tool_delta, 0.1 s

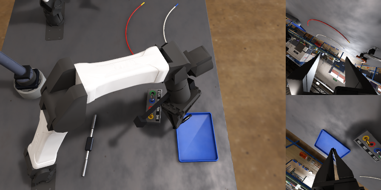R 93 730 279, 27 94 -20, -69 34 64, 8. L -114 703 834, 74 55 -39, 21 36 91, 75. Camera 828, 0 89 46, 100 0 0

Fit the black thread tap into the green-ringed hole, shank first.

R495511483505503484492 L500500500
